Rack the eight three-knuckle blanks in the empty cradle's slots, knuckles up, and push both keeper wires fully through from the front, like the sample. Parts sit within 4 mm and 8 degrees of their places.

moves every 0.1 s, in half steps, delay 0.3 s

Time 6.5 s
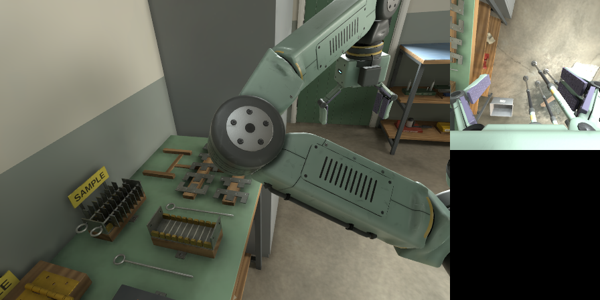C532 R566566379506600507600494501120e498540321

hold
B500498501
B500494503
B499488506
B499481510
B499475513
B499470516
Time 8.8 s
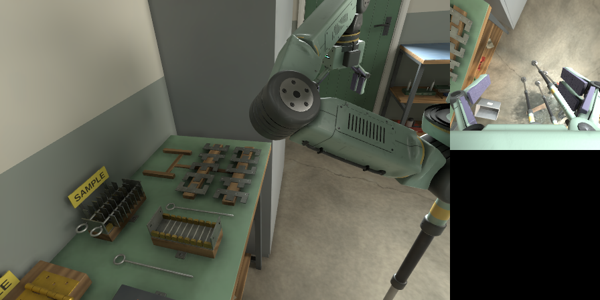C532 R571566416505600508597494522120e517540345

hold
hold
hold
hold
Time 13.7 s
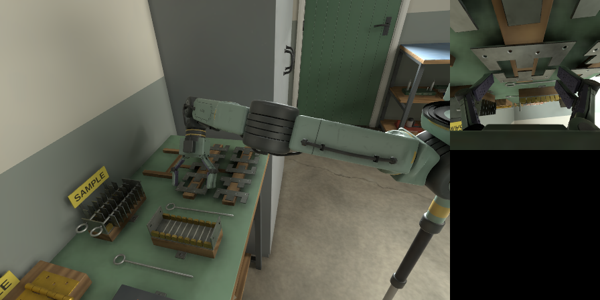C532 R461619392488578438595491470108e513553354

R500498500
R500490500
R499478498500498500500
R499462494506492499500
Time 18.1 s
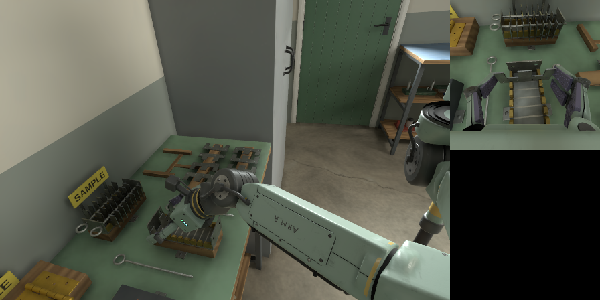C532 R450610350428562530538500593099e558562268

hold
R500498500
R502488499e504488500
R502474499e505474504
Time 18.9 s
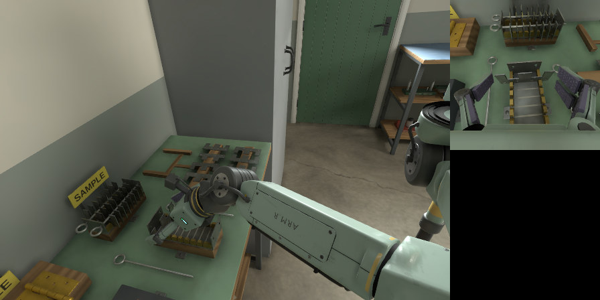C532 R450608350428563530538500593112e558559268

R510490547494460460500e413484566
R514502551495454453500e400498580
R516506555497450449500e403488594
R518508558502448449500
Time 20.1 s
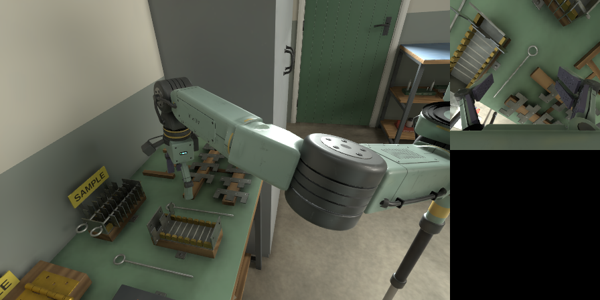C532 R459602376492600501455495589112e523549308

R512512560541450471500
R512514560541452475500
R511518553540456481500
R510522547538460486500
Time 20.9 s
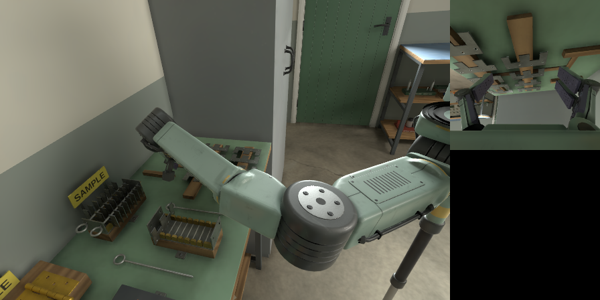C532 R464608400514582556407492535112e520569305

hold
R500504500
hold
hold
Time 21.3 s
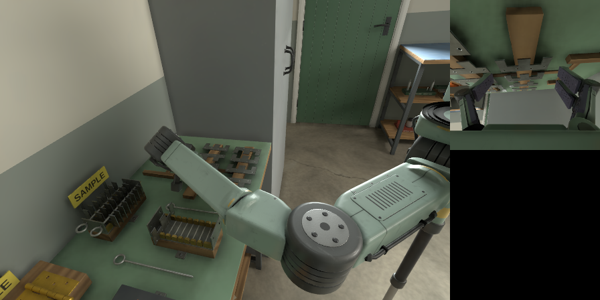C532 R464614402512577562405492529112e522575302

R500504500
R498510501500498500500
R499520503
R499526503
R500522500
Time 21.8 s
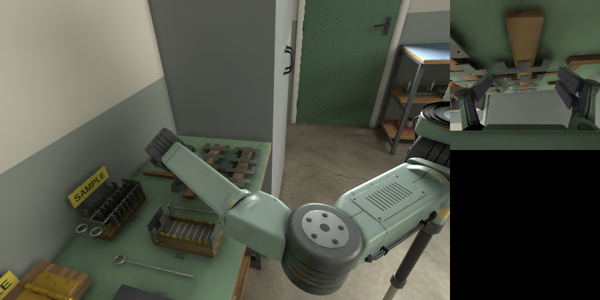C532 R464615402512578562405492529112e522575302

R500516500500500500475
R500508500
hold
hold
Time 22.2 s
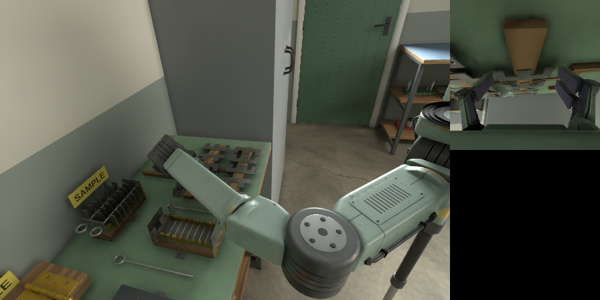C532 R464619403512577562404492528112e522577302

hold
hold
R500498500
R500490500
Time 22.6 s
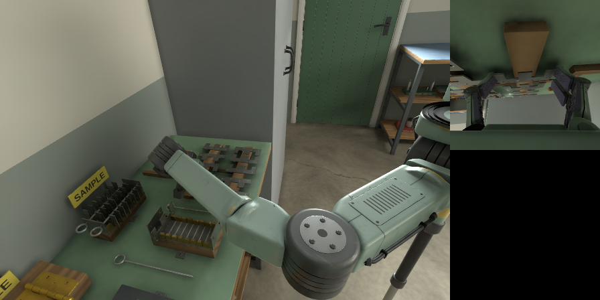C532 R464620403512578562404492528099e522578302

R499478498498502501500
R500462491495508503500
R498452480487516505500
R495454466474528510500
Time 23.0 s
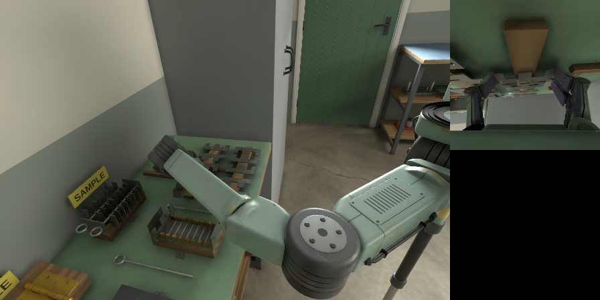C532 R464619403512578562404492528099e522577302

R492460452463540516500
R491466441457546521500
R491472439457548526500
R490474437459550529500
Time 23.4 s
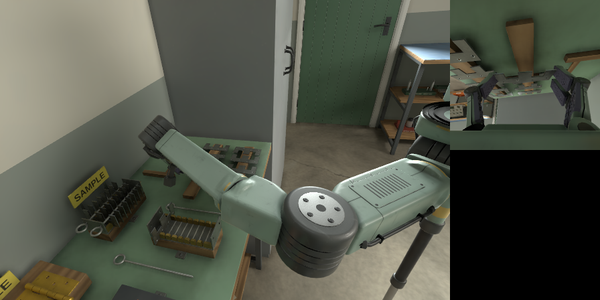C532 R463610398515585550410491543099e520570305

R489476438461550533500
R488478440465550535500
R487478439469550540500
R488480440475548541500e534470454
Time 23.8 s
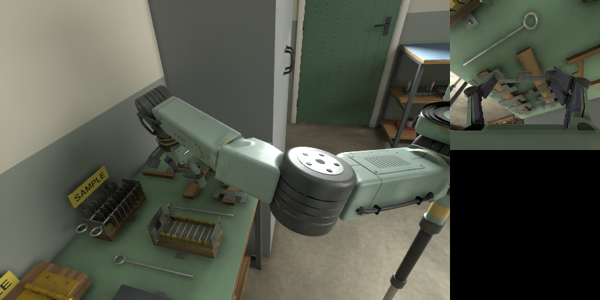C532 R462604385510598519431493572099e520556311

R488482440478548544500e542482438
R489486442481548545500e542508427
R487486443486548544500e550524416
R487488443491548546500
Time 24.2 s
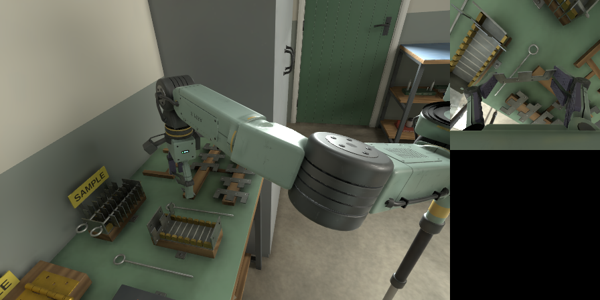C532 R459600373484599498463495593099e525548306

R487490443496548548500
R487492443502550549500
R488496445504550548500
R490504453507544542500
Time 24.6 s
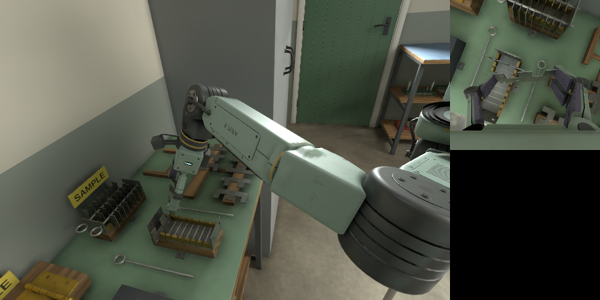C532 R456597361452588501498498600099e535550290

R492514465507534533500
R495530478505520522500
R499542489503510510500
R501538497
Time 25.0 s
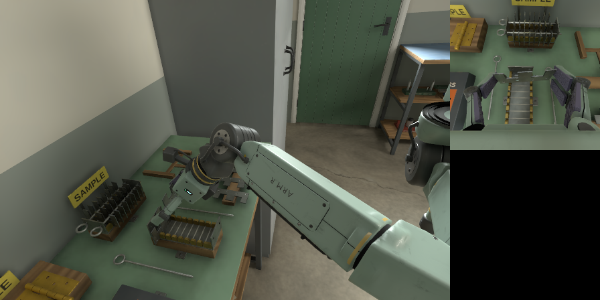C532 R454596352432571520528499596099e553563270

R500526500
hold
R500504500
hold
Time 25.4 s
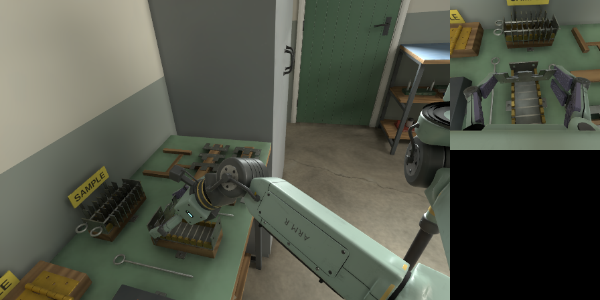C532 R454604349428563529538500593099e560574266

hold
R500506500
R498514501
R498522501502500499500
R500526500
R499522498
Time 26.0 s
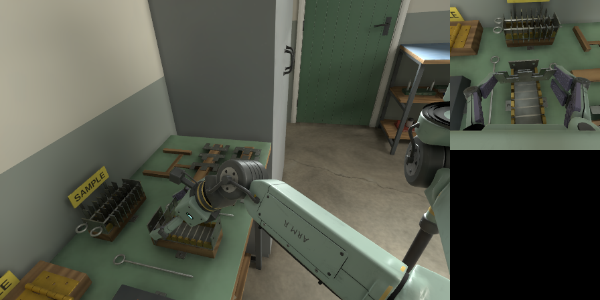C532 R454605349428563529538500593099e560575266

R500516500
R500508500
R500504500500500500513
hold
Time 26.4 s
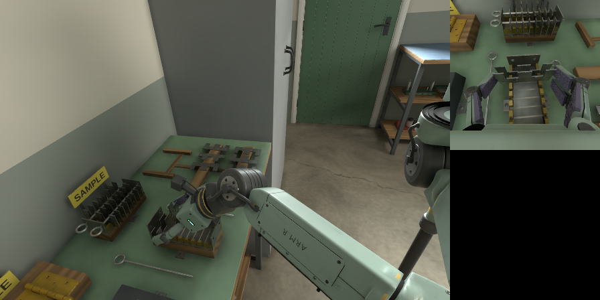C532 R453610349429563530538499593099e560578266

hold
hold
R500496500
R500486500
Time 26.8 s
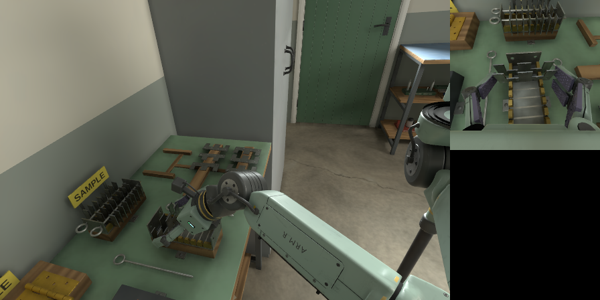C532 R453611349428563529537499593105e560579266

R503472501
R506454503499498498500
R509444509498492492500e487444509
R510452526496480480500
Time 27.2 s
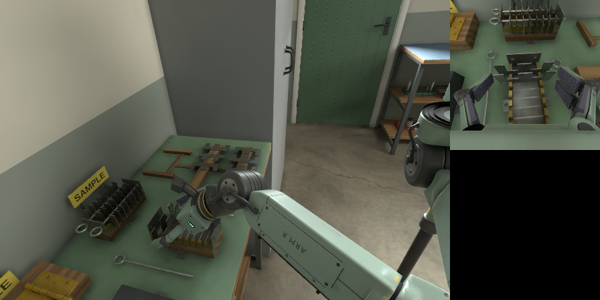C532 R453610349429563529537499593112e560578266

R511472544493466467500
R512492560493456458500
R514502567495452453500
R516506571498450451500
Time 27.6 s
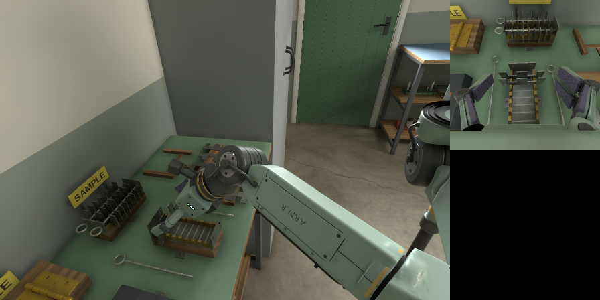C532 R455600351431568524531498595112e556568268

R516506571503448451500
R517506573510448451500
R518508574514448451500
R517510573520450453500
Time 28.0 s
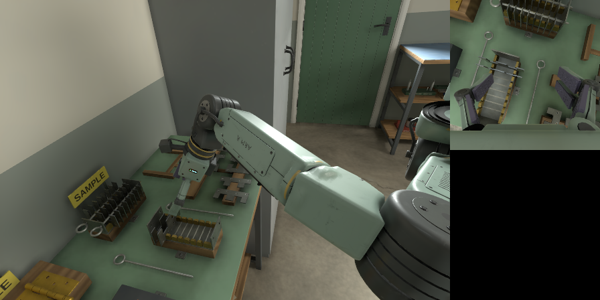C532 R458600364452588502498496600112e536553287

R515510574523450455500
R515510576527450458500
R516512578531448460500
R515512576537448464500
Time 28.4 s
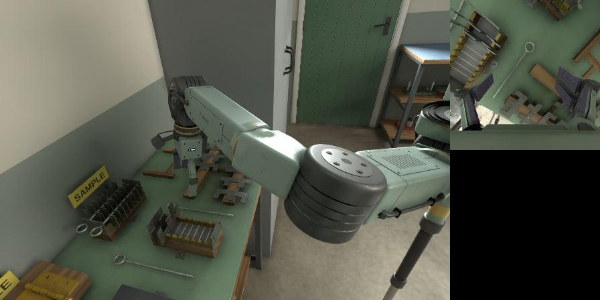C532 R462601379486599499460495592112e523553307

R515512576540448469500
R512512576543448474500
R513514577544448476500
R509516570544452480500
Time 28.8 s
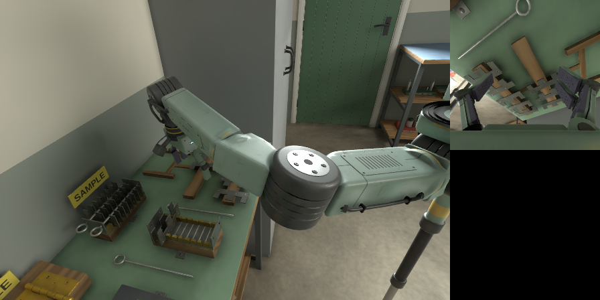C532 R464603393509598516432494573112e517560316

R509520561541460487500
R507528542530472493500
R504534523517484498500
R500532509507492501500
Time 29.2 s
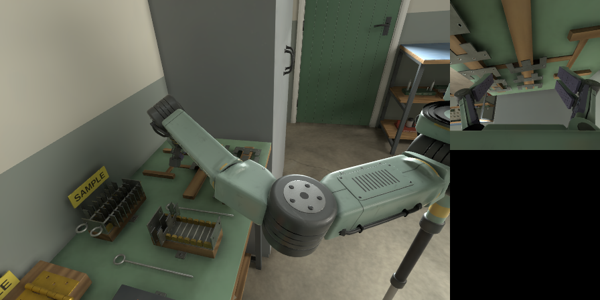C532 R467606411514584552407493537112e517572312

R501524502
R500512500
R499504498
hold
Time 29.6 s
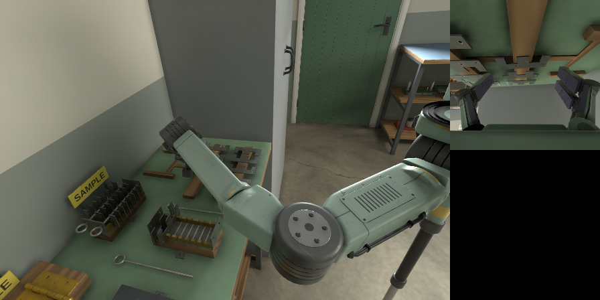C532 R468612417508575565403492522112e519580307

hold
hold
hold
R501504502500502500500
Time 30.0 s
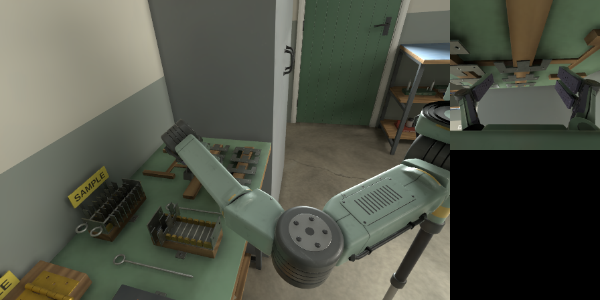C532 R468614417508575565403491522112e519581307

R501510502
R501520502
R500524500500502500500
R502524499
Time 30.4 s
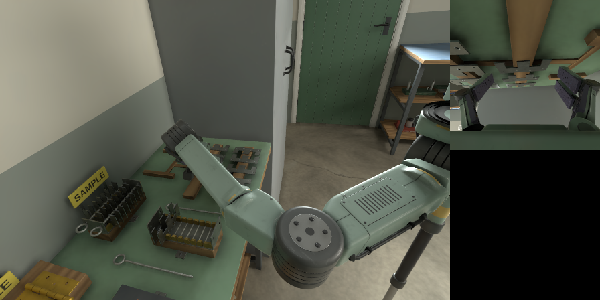C532 R468614417508575565403491522112e519581307

R500516500500500500475
R500508500
hold
hold
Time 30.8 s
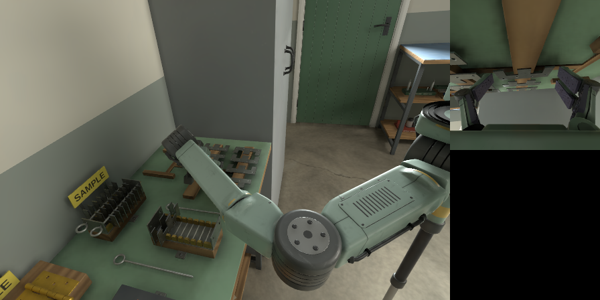C532 R468619417509575565403491524112e519584307

hold
hold
R498500501
R500492500
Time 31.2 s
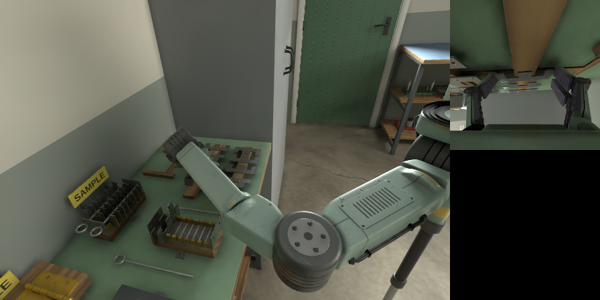C532 R468619417509575565403491523099e519584307

R499480498498502501500
R500462488492508502500
R497450474484518504500
R496452455473530508500
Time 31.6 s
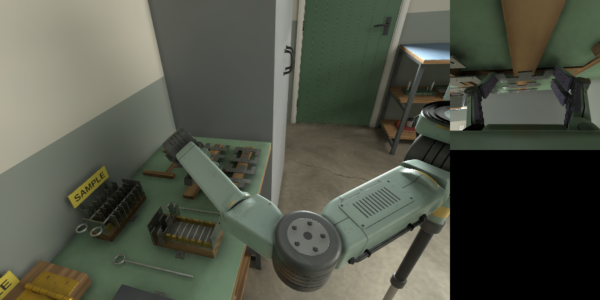C532 R468619417509575565403491523099e519584307

R493460438464542513500
R493468429458548519500e491438534
R490470423456550524500e496438530
R489472422456552529500
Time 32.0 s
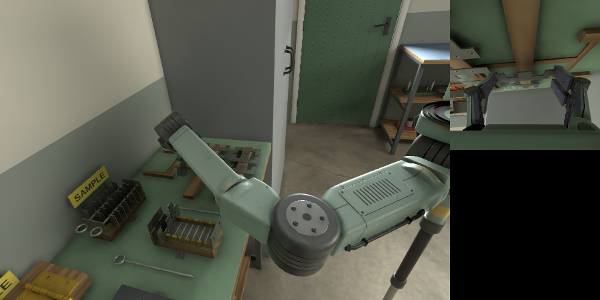C532 R468610412514582556407491536099e517575310

R490476423460552531500
R490478423465550535500
R487480423470550537500
R487480423474550539500
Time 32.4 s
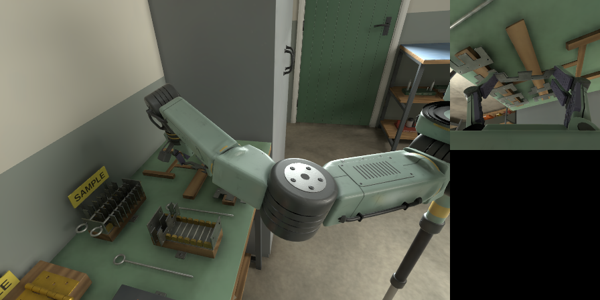C532 R466604397513596525426493567099e517562315

R485482424476550543500
R486484425479550546500
R486486425485550547500
R486490428491550546500
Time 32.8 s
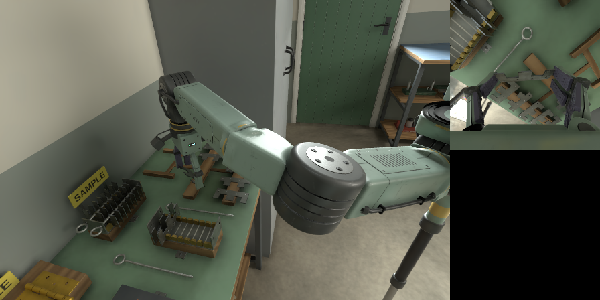C532 R463600381491600502456495590099e522553308

R487492430495550546500
R488492432500550546500
R489494431505550547500
R490502437508544544500
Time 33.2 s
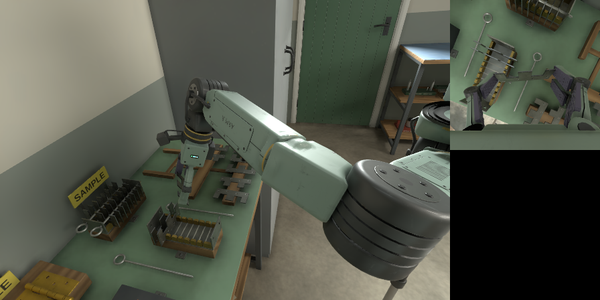C532 R460597366459591499493497600099e535551290

R493514449508536535500
R494530469504522520500
R496542484501512511500
R498538496
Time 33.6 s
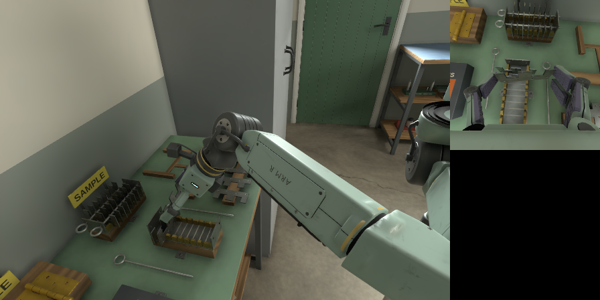C532 R458596352435573520527499596099e554564270

R500526500501500502500
R502512499
R502504499
hold
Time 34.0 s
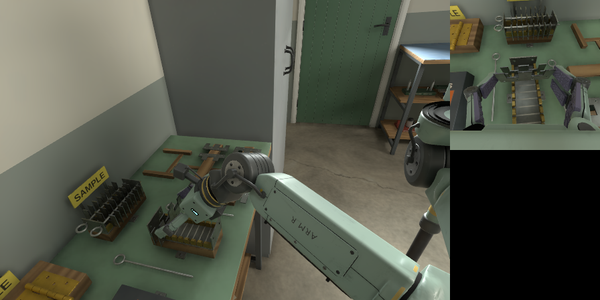C532 R457603348430566528538500592099e561575265

hold
R500506500
R500512500501502497500
R501522502
R501526502
